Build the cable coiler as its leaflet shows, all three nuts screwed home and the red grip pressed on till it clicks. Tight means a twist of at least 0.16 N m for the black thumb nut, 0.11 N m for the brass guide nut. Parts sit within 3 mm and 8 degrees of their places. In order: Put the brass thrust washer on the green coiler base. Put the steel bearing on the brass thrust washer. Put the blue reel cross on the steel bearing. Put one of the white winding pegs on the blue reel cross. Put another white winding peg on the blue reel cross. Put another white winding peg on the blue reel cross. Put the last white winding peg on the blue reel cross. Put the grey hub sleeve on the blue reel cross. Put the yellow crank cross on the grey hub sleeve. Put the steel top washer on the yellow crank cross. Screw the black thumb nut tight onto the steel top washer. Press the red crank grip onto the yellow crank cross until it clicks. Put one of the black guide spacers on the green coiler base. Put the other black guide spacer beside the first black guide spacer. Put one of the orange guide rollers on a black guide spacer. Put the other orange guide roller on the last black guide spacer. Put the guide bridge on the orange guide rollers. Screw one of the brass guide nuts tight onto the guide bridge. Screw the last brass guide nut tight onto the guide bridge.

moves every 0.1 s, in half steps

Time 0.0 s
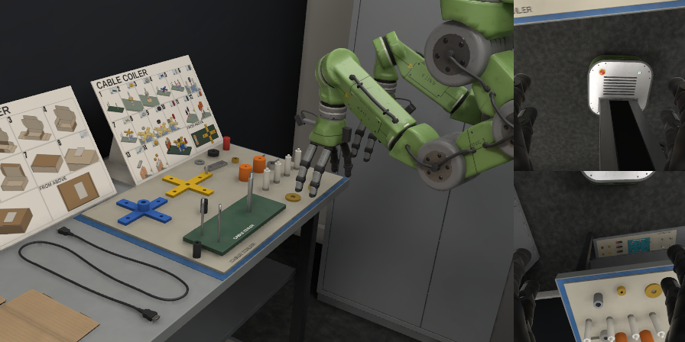C524 R587644618500600500438500422126t518426647i518574647m482574647r482426647e653609591 L548644563500600500562500578126t518574647i518426647m482426647r482574647e597606510

R502500500 L502500500
B504501504
B514504514
B527508526
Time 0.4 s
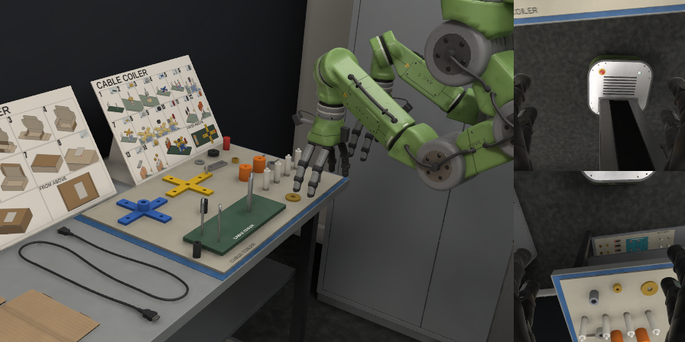C524 R582643618499600500440500420126t518426647i518574647m482574647r482426647e650609592 L546643562499600500560501580126t518574647i518426647m482426647r482574647e596606510

R490502501 L490502501 B538512538
B546515545
B549517549
B548517548
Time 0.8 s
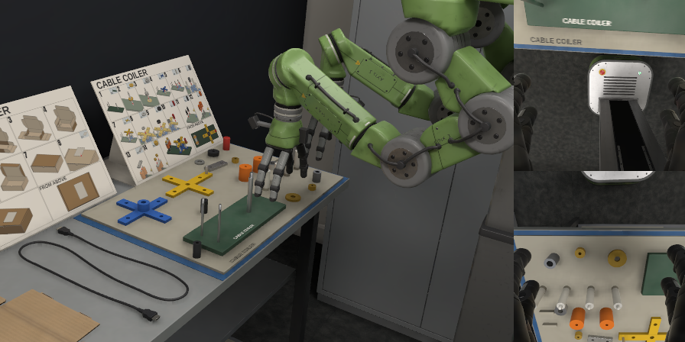C524 R549644616500600500452500412126t518426647i518574647m482574647r482426647e624609599 L521644556500600499548500588126t518574647i518426647m482426647r482574647e581606511

B543514543
B534511534
B522507522
B509503509
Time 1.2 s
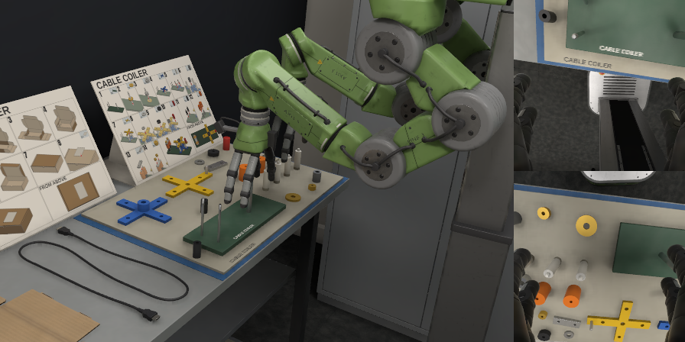C524 R530644611501600500460500408126t518426647i518574647m482574647r482426647e603609602 L507644549501600500540500592126t518574647i518426647m482426647r482574647e569606509

hold
hold
hold
hold
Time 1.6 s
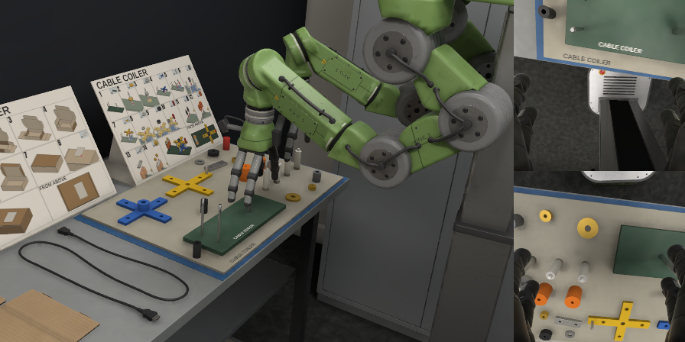C524 R532643611500600500460500408126t518426647i518574647m482574647r482426647e602609602 L509643549500600500540500592126t518574647i518426647m482426647r482574647e569606509

hold
hold
hold
hold
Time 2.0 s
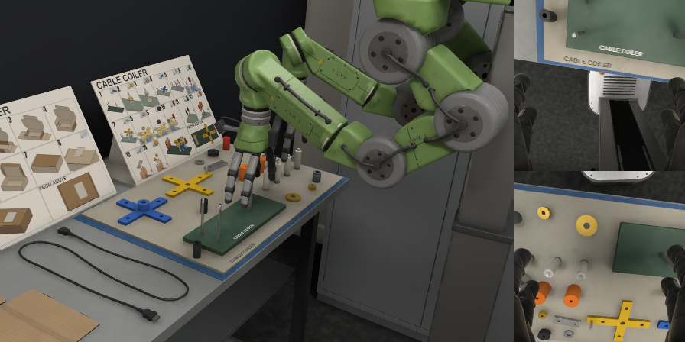C524 R530644611500600500460500408126t518426647i518574647m482574647r482426647e602609602 L507644549500600500540500592126t518574647i518426647m482426647r482574647e569606510

hold
R502494500 L502494500
R500484500e500484500 L500484500e500484500
R500472500e500472500 L500472500e500472500
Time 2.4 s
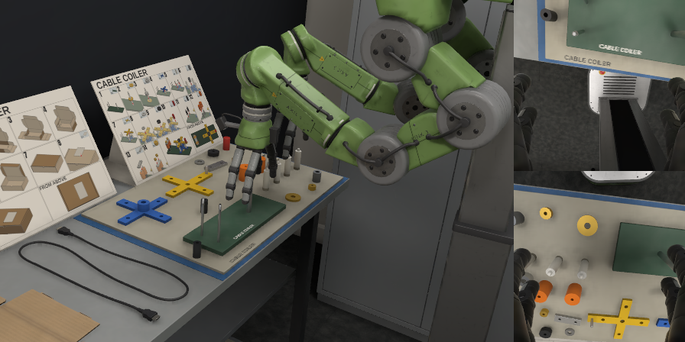C524 R531641611500600500460500408126t518426647i518574647m482574647r482426647e602607602 L508641549500600500540500592126t518574647i518426647m482426647r482574647e568605510

R502470500e500470500 L502470500e500470500
R502482500e500482500 L502482500e500482500
hold
R502498498
L502498498
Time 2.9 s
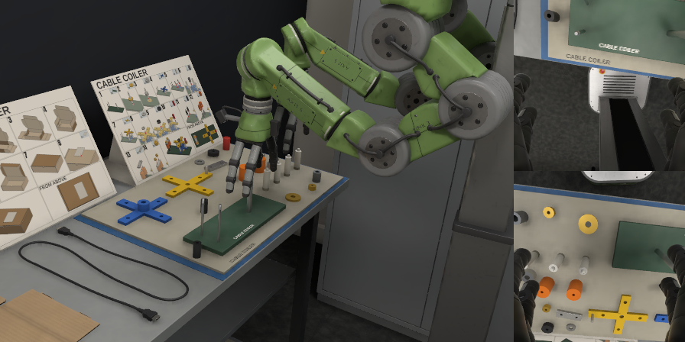C524 R531638611500600500460500408126t518426647i518574647m482574647r482426647e602603602 L508638549500600500540500591126t518574647i518426647m482426647r482574647e568601510

hold
hold
R500504502t500506500i500494500m500494500r500506500 L498500498500496500500
R496514502t500512500i500489500m500489500r500511500 L489502495500492500500
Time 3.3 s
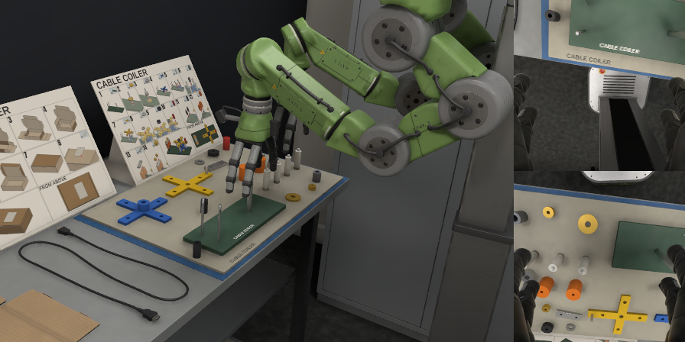C524 R531638611500600500460500408126t518428647i518572647m482572647r482428647e602603602 L507638549500600500539500592126t518574647i518426647m482426647r482574647e568601510

R489532505t500511500i500489500m500489500r500511500 L472504489500484500500
R483554512t500509499i500489499m500489499r500511499e490532501 L454508483500472500500e487502508
R492578515t500506500i500489500m500489500r500511500 L432512472500460500500
R510600513t500505500i500489500m500489500r500511500 L415514460500450500500
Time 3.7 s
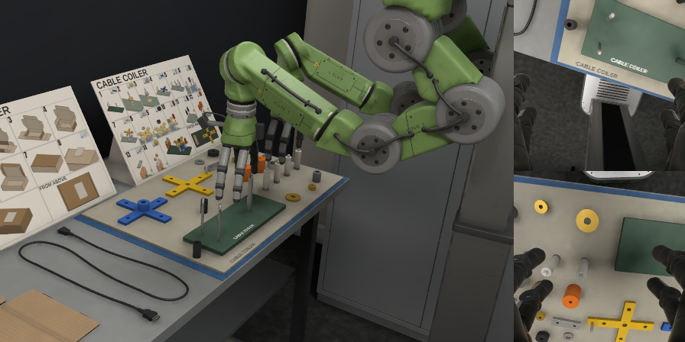C524 R528650614501600500460500408099t518441647i518557647m482557647r482443647e600610602 L497640545501600500520500598126t518574647i518426647m482426647r482574647e563601513

R529600509500498502500t500505500i500488500m500488500r500512500 L409516447500446502500
R545582505t500507500i500489500m500489500r500511500e557524491 L412516438498446502500
R542556501t500508500i500489500m500489500r500511500 L424514437498450502500
R532534498t500509500i500488500m500488500r500512500 L438510441500458504500
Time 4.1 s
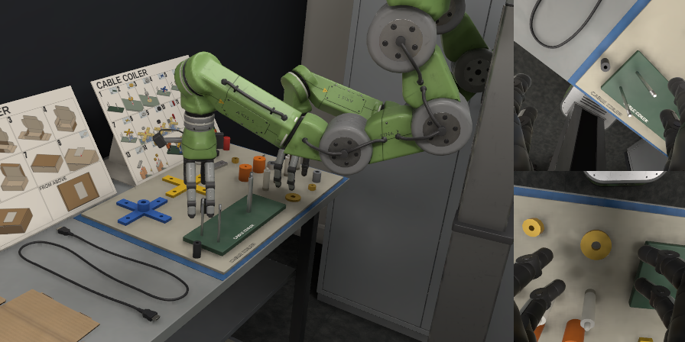C524 R535668615500600500461500408078t518449647i518543647m482543647r482457647e610618601 L478644533502600500480500598126t518574647i518426647m482426647r482574647e549603515

R518516498t500509500i500488500m500488500r500512500 L454508455500468504500
R508506499t500509500i500495500m500495500r500505500 L470504471498480502500
Rt500508500i500495500m500495500r500505500 L486502486498490502500
Rt500511500i500496500m500496500r500504500 L497498494
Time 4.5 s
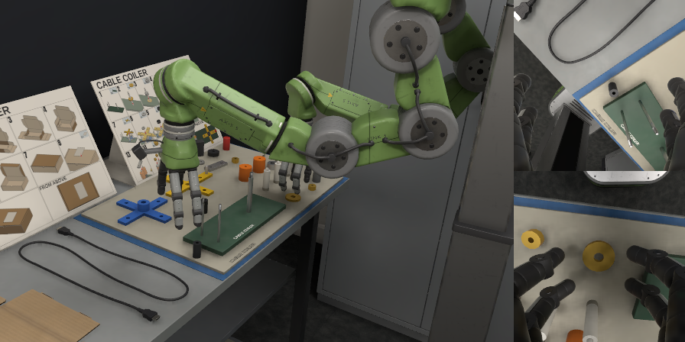C524 R537671615500600500461500408057t518460647i518534647m482534647r482466647e612619600 L470645526501600500464500593126t518574647i518426647m482426647r482574647e543605514

Rt500504500i500492499m500492499r500508499
Rt500516496i500474492m500474492r500526492 L504498500
Rt500503500i500501500m500501500r500499500
Ri500507501m500507501r500493501
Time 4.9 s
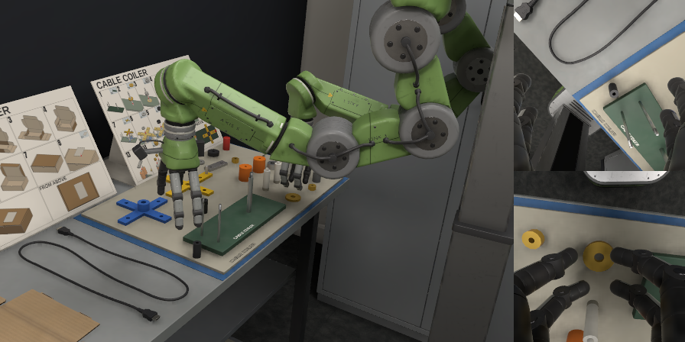C524 R537671615500600500461500408028t518474645i518517643m482517643r482483643e612619600 L471645525500600500464500593126t518574647i518426647m482426647r482574647e543605514

Ri500513503m500513503r500487503
R500508500
R500518502
R502526502
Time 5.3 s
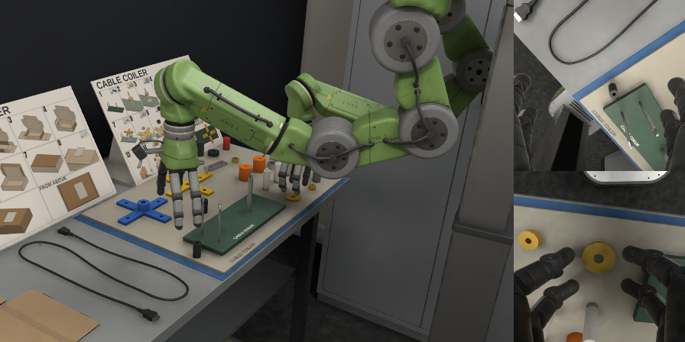C524 R537673615500600500461500408045t518469647i518530646m482530646r482470646e612619600 L471645525500600500464500593126t518574647i518426647m482426647r482574647e543605514

R502530500
R502528500
R502518500
R502508500
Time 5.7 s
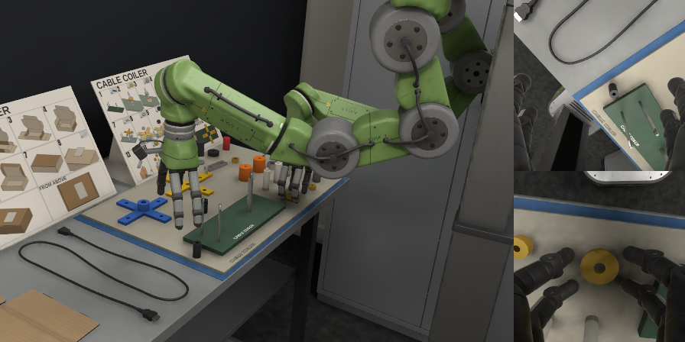C524 R537678615500600500461500408045t518469647i518530646m482530646r482470646e612621600 L471645525500600500464500593126t518574647i518426647m482426647r482574647e544605514

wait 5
R502498500
hold
hold
Rt500502500i500499500m500499500r500501500
Rt500508500i500493500m500493500r500507500
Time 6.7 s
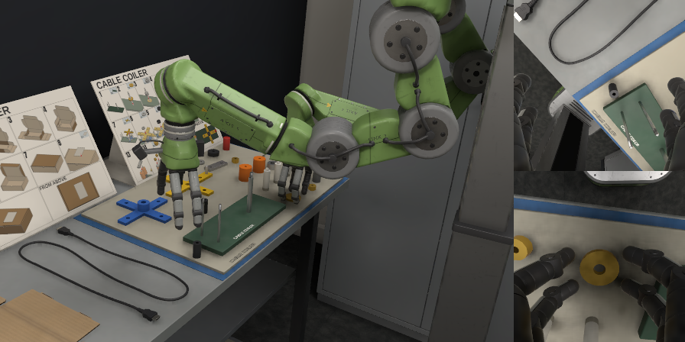C524 R537679615500600500461500408044t518470647i518530646m482530646r482470646e613621600 L471645525500600500464500593126t518574647i518426647m482426647r482574647e543605514

Rt500512500i500489500m500489500r500511500
Rt500512500i500489500m500489500r500511500
Rt500512500i500489500m500489500r500511500
Rt500505500i500490500m500490500r500510500
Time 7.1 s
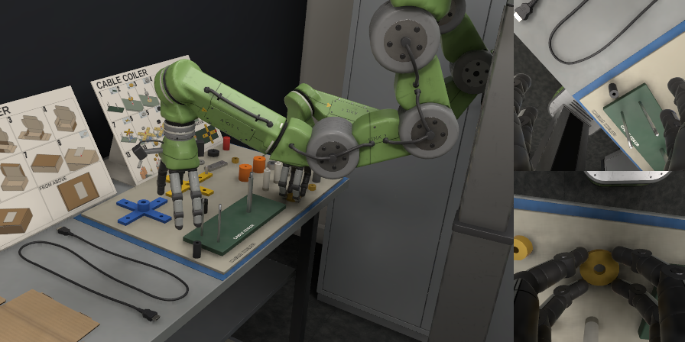C524 R537679615500600500461500408019t518484647i518518646m482518646r482482646e613621600 L471645525500600500464500593126t518574647i518426647m482426647r482574647e543605514

Rt500500499i500496500m500496500r500505500
Rt500501500i500498500m500499500r500501500
R504502500t500507498i500493497m500492497r500508497
Rt500512496i500486494m500485494r500516493
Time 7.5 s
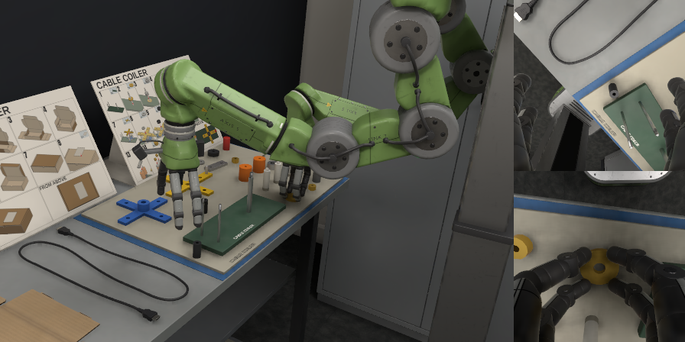C524 R537678615500600500461500408012t518487646i518515647m482516647r482483647e613621600 L471645525500600500464500593126t518574647i518426647m482426647r482574647e543605514

Rt500514494i500480491m500479491r500522490
hold
hold
R504496500
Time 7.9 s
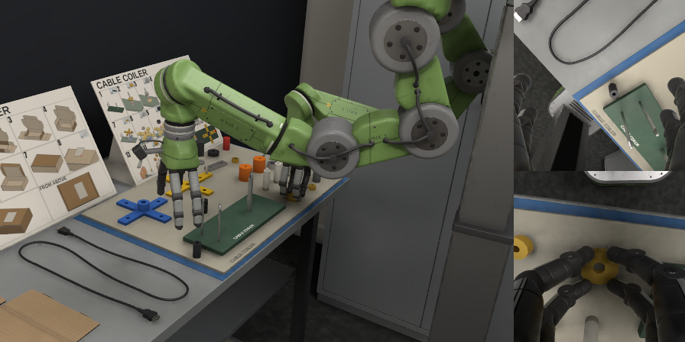C524 R537678615500600500461500408010t520488646i518515647m482515647r482484647e613621600 L471645525500600500464500593126t518574647i518426647m482426647r482574647e543605514

R502488500
R498478498t498511495i500483492m500484492r500517492
R491468495t498509496i500486494m500487494r500514494
R474450487
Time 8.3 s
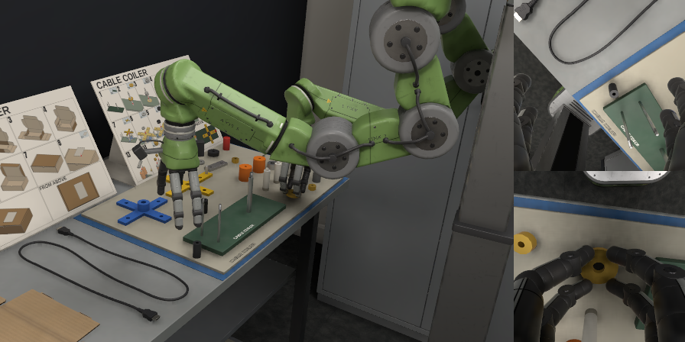C524 R536674615500600500461500408010t520488646i518515647m482514646r482485647e612620600 L471645525500600500464500593126t518574647i518426647m482426647r482574647e543605514

R455436479
R440434471t498510496i500484493m500485494r500516493
R433438462500502500500t498511495i500482492m500483492r500518492
R432438456t498513494i500480491m500481491r500520491
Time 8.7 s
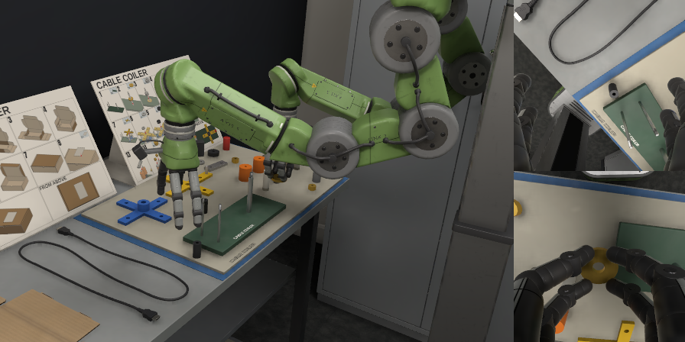C524 R524661608500600500460500408010t520488646i518515647m482514646r482485647e599616602 L471645525500600500464500593126t518574647i518426647m482426647r482574647e543605514

R432440452
R433442450
R437446447t498511495i500482492m500483492r500518492e430458488 Le498502500
R445458448t498513494i500480491m500481491r500520491e442460485 Le498504500
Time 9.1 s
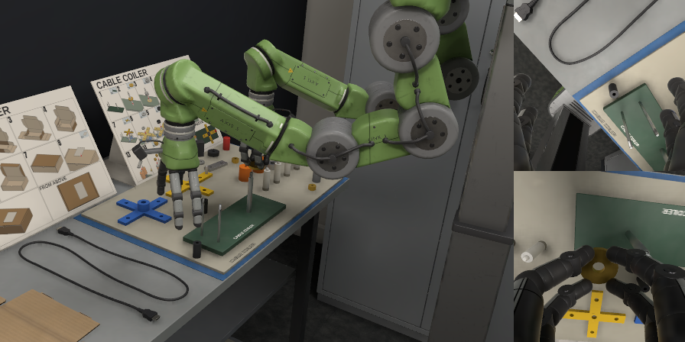C524 R509648597500600500460501408010t520488646i518515647m482514646r482485647e582608600 L471645525500600500464500593126t518574647i518426647m482426647r482574647e544605514

R456472453500502502500
R470486465
R483492480
R495496493498500500500
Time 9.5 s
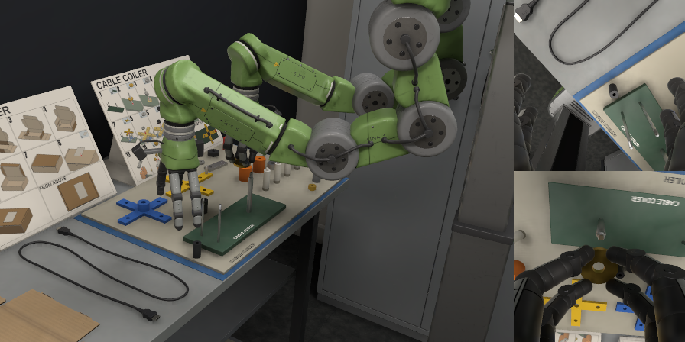C524 R501644589500600501459501409010t520488646i518515647m482514646r482485647e574604598 L470645525500600500464500593126t518574647i518426647m482426647r482574647e544605514

hold
hold
hold
hold
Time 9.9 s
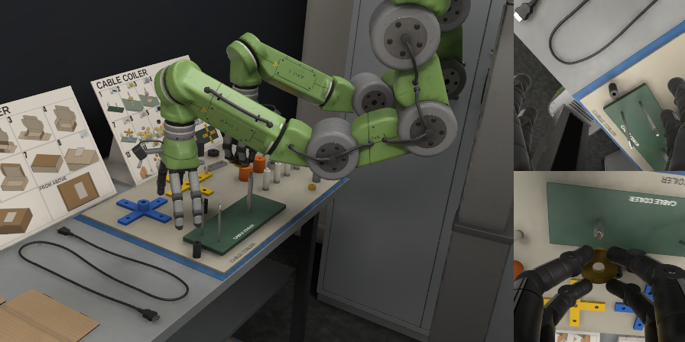C524 R501644589500600500459500409010t520488646i518515647m482514646r482485647e574604598 L471645525500600500464500593126t518574647i518426647m482426647r482574647e544605514

R527504489
R548508478
R538510485
R516510496
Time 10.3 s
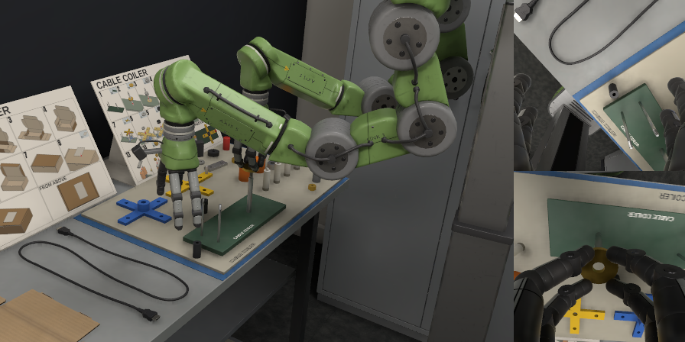C524 R507646586500600500459500409010t520488646i518515647m482514646r482485647e580606597 L471645525500600500464500593126t518574647i518426647m482426647r482574647e543605514

R504510500
R500510502
R500510502
R502510500
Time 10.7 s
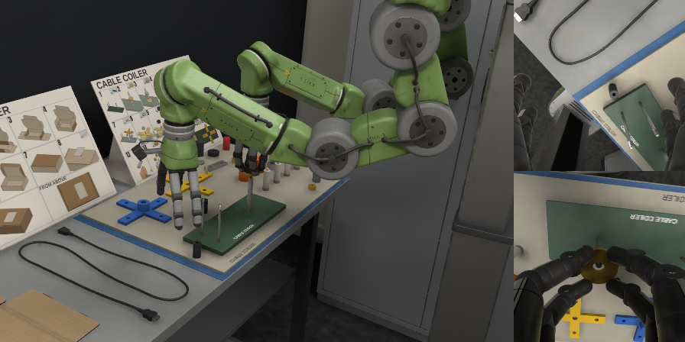C524 R507649586500600500459500409010t520488646i518515647m482514646r482485647e580608597 L470645525500600500464500593126t518574647i518426647m482426647r482574647e543605514

R504512500
R504518500
R502536500 Le500492500
R500554502
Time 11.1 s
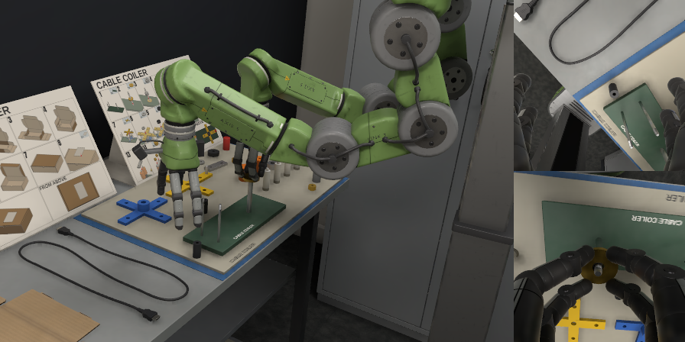C524 R507654586500600500459501409010t520488646i518514647m482514646r482485647e581611597 L471645525500600500464500593126t518574647i518426647m482426647r482574647e544605514

R502564502
R502564500
R504564500
R504558502
